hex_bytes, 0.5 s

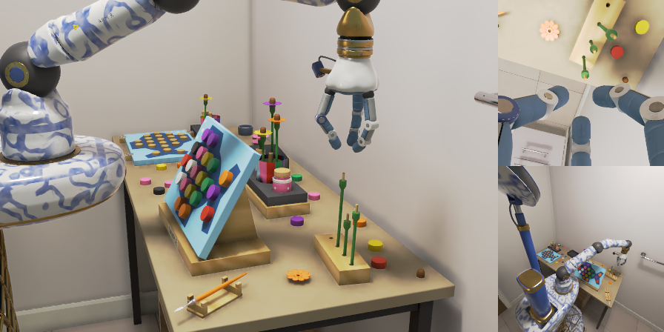R 174 271 997, -2 100 1, 100 2 8, 25, tips 0 -21 147, 18 10 146, -18 11 147. Base. Camera 535, 0 30 95, 100 1 0

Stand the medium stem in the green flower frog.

73386AB61800800800D21800800800800800800800800800800800800
